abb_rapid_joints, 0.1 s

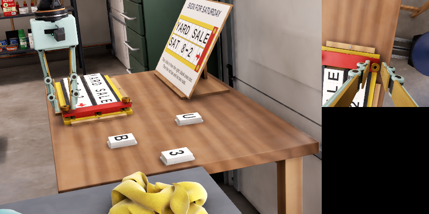R joints -5 37 127 0 16 95, 624 55 61, 0 0 -100, -100 -1 0, 34. Torso joints 69. Camera 587 -1341 456, 21 93 -30, 96 -25 -9
MoveAbsJ [-5.3,36.8,127.3,-0.2,16.0,94.7], vmax, fine, tool0;
g_MoveTo 33.8;
Set_torso [68.7];

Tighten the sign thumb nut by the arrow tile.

MoveAbsJ [-5.4,36.8,127.3,-0.4,16.0,75.0], vmax, fine, tool0;
